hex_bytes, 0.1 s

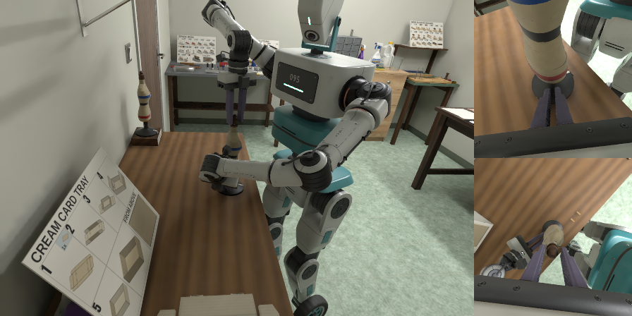R 18 375 959, 1 100 0, 80 0 60, 35. L 3 639 919, 18 74 65, 96 0 -27, 11. Base. Camera 667, 3 48 88, 100 -7 0

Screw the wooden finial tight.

7FD7FB7FD7FE801790BA3800800800800800800EB9800800800
